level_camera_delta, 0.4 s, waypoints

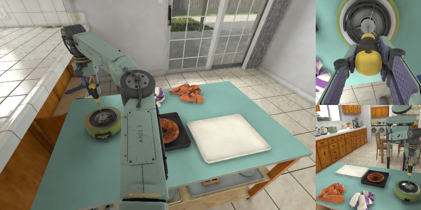R -308 388 574, 0 100 0, -100 0 0, 31. Base. Head -22 40. Camera 642, 0 64 77, 100 0 0

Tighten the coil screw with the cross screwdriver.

R500509500500534499470 B500500500
